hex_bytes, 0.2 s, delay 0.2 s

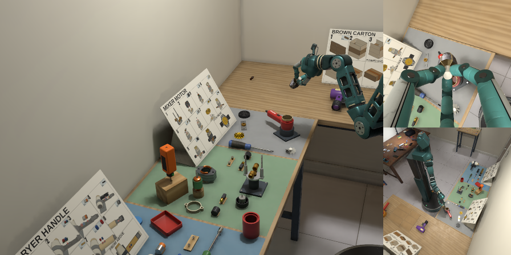R 406 855 1765, -30 75 59, 72 58 -38, 10, tips 0 -12 152, 12 7 152, -12 7 152. Base. Camera 1134, -4 52 85, 100 8 0

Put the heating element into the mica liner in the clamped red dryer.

75078883072A7827B2FFF800800800800800800800800800800800800
